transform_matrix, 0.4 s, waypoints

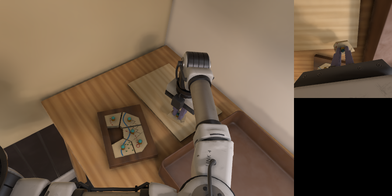R 763 -19 880, 1 0 -100, 8 -100 0, 13. Base. Camera 323 -242 1530, 48 40 -78, 73 -68 10
matrix: 0.997 0.082 0.010 0.763 0.082 -0.997 0.000 -0.019 0.010 0.001 -1.000 0.880; gripper: 0.013
base: 0.000 0.000 0.000

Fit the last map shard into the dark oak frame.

matrix: 0.950 -0.312 0.000 0.624 -0.312 -0.950 0.002 0.055 -0.001 -0.002 -1.000 0.886; gripper: 0.000
